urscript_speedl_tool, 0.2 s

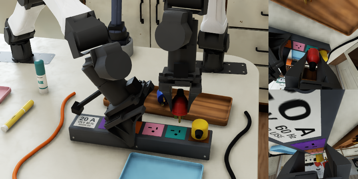R -21 578 712, 59 80 -15, 24 0 97, 60. L 85 514 724, -5 95 -32, 99 1 -14, 33. Camera 601, -2 54 84, 100 3 0

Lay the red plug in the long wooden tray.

speedl(in_tool([0.002, 0.006, -0.007, -0.02, 0.05, 0.03]), a=5) # right
rq_move(3) # right
speedl(in_tool([0.173, 0.023, -0.036, -0.24, -0.72, -0.39]), a=5) # left
rq_move(158) # left
